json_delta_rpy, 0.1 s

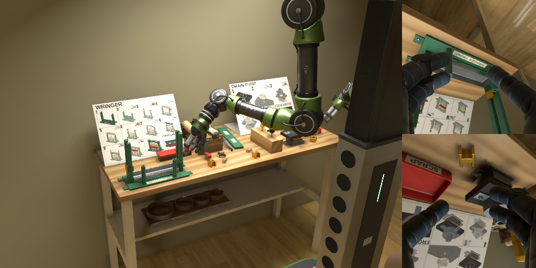R 434 -345 146, 41 34 -85, -64 77 1, 43, tips 0 -31 145, 12 30 146, -12 30 146. L 332 502 184, 23 25 -94, -47 87 12, 40, tips 0 29 145, 12 -28 146, -12 -28 146. Base. Camera -866 1095 840, 81 -43 -40, -46 -89 1

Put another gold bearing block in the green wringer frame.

{"right": {"position": {"x": 0.8, "y": 0.4, "z": -13.8}, "rotation": {"roll": 0.3, "pitch": -0.4, "yaw": -0.6}}}
